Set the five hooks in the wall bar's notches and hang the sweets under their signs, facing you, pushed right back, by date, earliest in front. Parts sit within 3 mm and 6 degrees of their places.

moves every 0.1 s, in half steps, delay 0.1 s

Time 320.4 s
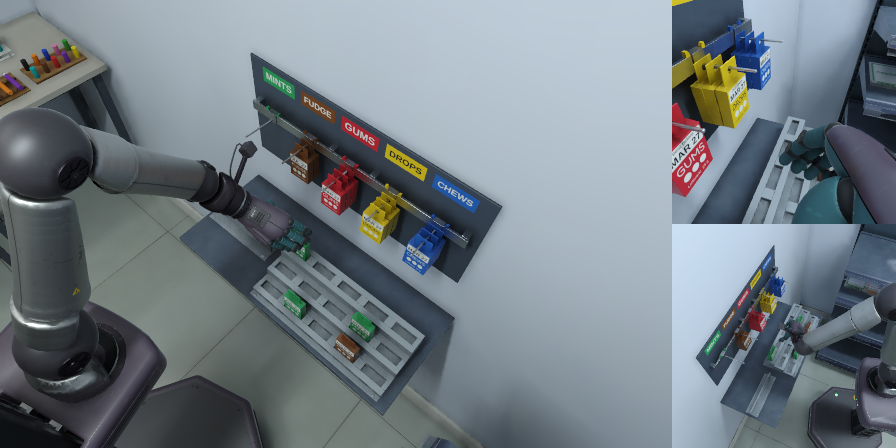C556 R486712386535584542577500436067t515506624i521588626m504588626r487588622l473590609e423599333

R572540384
R572540384
R572540384
R571540386
R569544387e573524466
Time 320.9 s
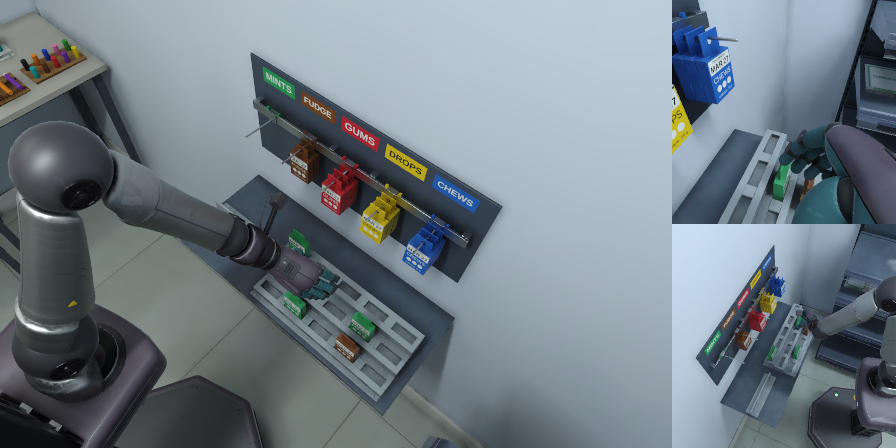C556 R502720362535584542577500436067t515506624i521588626m504588626r487588622l473590609e430601330

R565558394e587536461
R559576408e604552461
R545600432e615572470
R531616457e621590482
R516624479
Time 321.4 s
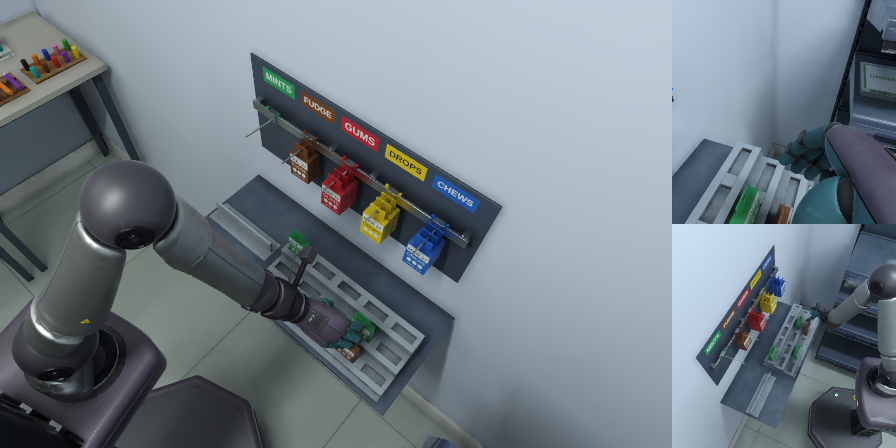C556 R515734342535584542577500436067t515506624i521588626m504588626r487588622l473590609e449609323

R507616493
R500592500
R499562501
R497532500
hold
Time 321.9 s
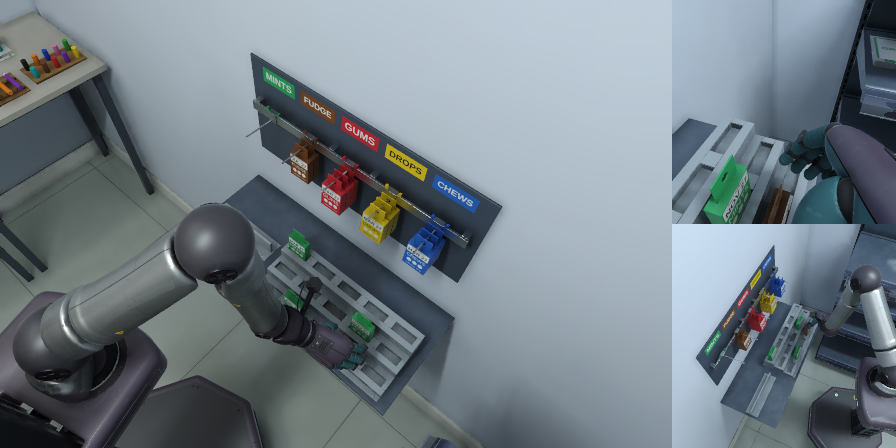C556 R518756340535584542577500436067t515506624i521588626m504588626r487588622l473590609e468628323

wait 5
R496498498
hold
hold
R497498500
hold
hold
R499510501
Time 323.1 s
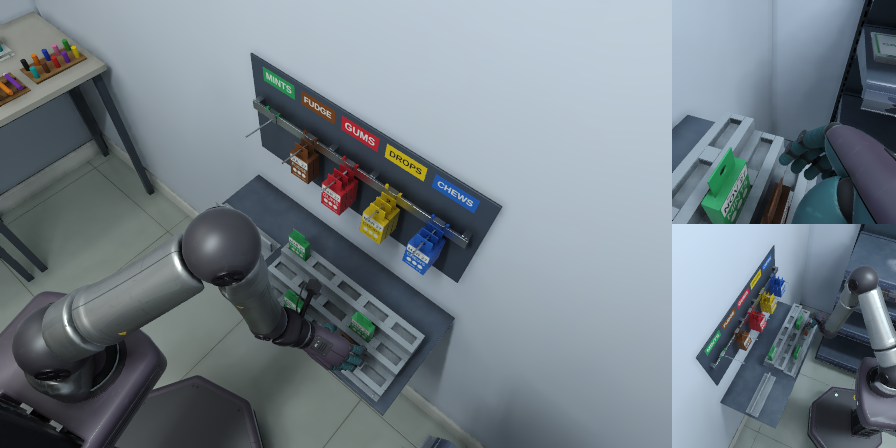C556 R518757340535584542577500436067t515506624i521588626m504588626r487588622l473590609e469629323

R500524503
R503542503
R503552503t500505500i500496500m500495500r500495500l500496500
R501550501
R497542500t500505500i500496500m500495499r500495500l500496500
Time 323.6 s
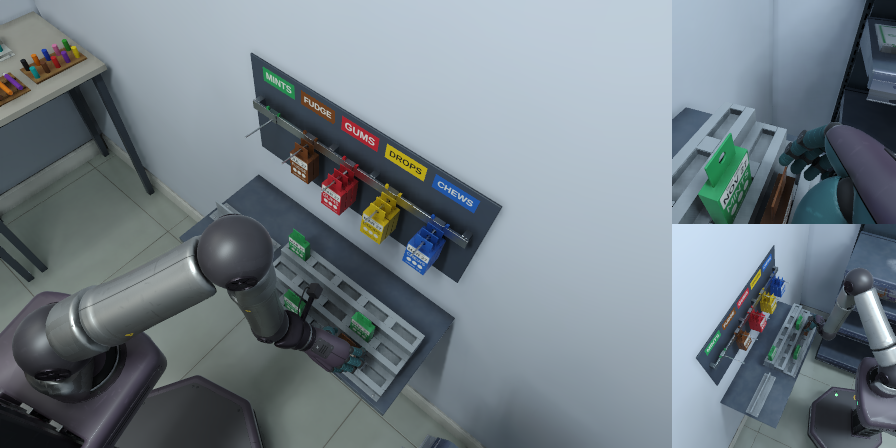C556 R518764340535584542577500436063t515508624i521586626m504586626r487586622l473587610e472635325

R497526500t500505500i500495500m500495499r500496500l500496500
hold
Rt500502500i500499500m500499500r500496500l500496500
Rt500507500i500498500m500499500
Rt500513499i500495500m500497500
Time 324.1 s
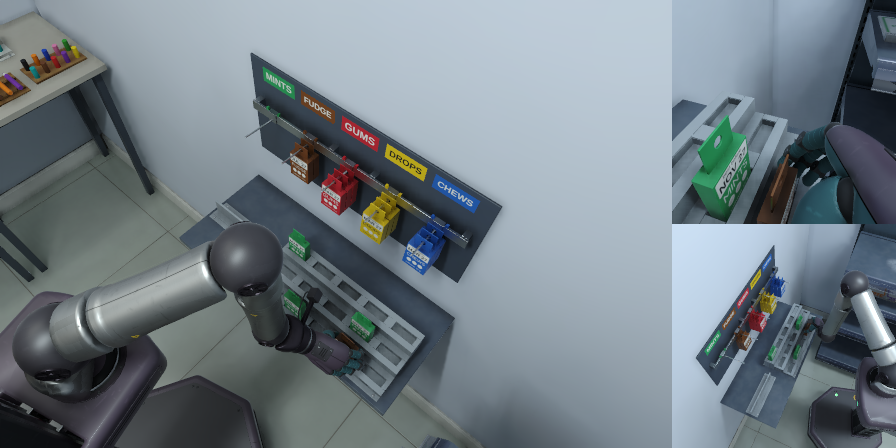C556 R518768341535584542577500436055t515512624i521582626m504582625r487580622l473581609e475640325

Rt500514499i500494500
Rt500514498i500492499m500494499r500498500l500498500
Ri500491499m500493499r500497500l500497500
R500492497t500513498
R500476497
R499452499
R499426499
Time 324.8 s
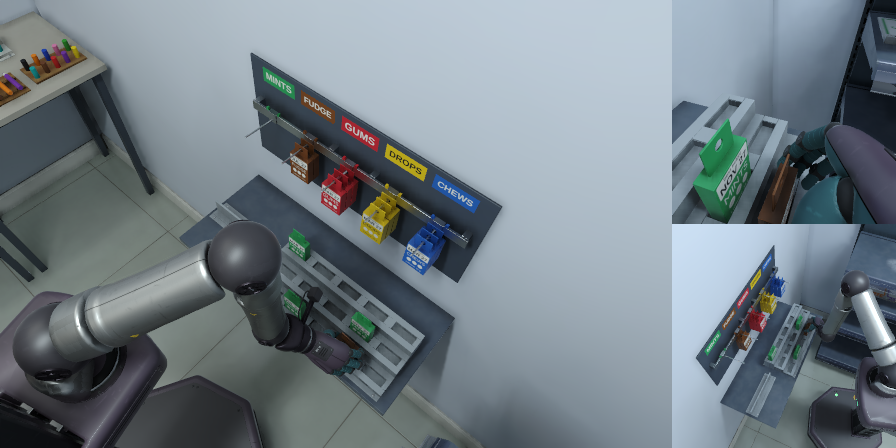C556 R518767340535584542577500436052t515514624i521581625m504581625r487576622l473578609e475639325

R497402500t501512499i499493500m500495500
R499380499t501511499
R497364500
R496358501t501510499i500494499
R487360512t500509499
